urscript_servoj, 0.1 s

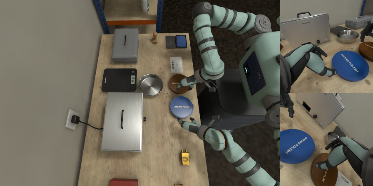R joints 113 34 -84 116 -147 103 -102, 437 46 86, 0 4 -100, 100 0 0, 34, tips 13 7 105, 13 70 105, 5 37 62. L joints 39 95 -33 135 80 -41 89, 441 211 75, 1 -58 -81, -100 0 0, 34, tips 13 -8 105, 12 -71 105, 5 -37 62. Torso joints 208. Camera 635 378 832, 5 -38 -92, -100 -2 -5
servoj([1.9665, 0.5913, -1.4706, 2.0202, -2.5629, 1.7931, -1.7779]) # right
rq_move(148) # right
set_thumb([0.013, 0.007, 0.105]) # right
set_index([0.013, 0.070, 0.105]) # right
set_middle([0.005, 0.037, 0.062]) # right
servoj([0.6779, 1.6568, -0.5705, 2.3525, 1.3944, -0.7161, 1.5467]) # left
rq_move(149) # left
set_thumb([0.013, -0.008, 0.105]) # left
set_index([0.012, -0.071, 0.105]) # left
set_middle([0.005, -0.037, 0.062]) # left
set_torso([0.208])

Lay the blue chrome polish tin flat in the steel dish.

servoj([1.9389, 0.5376, -1.5137, 1.9902, -2.6051, 1.7605, -1.7248]) # right
rq_move(151) # right
set_thumb([0.013, 0.008, 0.105]) # right
set_index([0.012, 0.070, 0.105]) # right
servoj([0.5982, 1.5983, -0.5838, 2.3474, 1.2556, -0.6603, 1.5808]) # left
rq_move(148) # left
set_thumb([0.013, -0.007, 0.105]) # left
